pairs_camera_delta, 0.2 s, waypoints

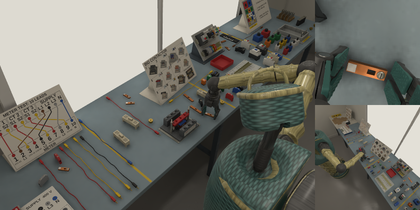R 326 53 1857, 0 75 67, 87 32 -36, 66. Base. Camera 1298, 0 -74 -67

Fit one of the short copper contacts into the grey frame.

position x=+0 y=+0 z=+1 rotation rx=+0.1 ry=-0.1 rz=+0.1 | base forward=+0 left=+0 turn_left=+0.0
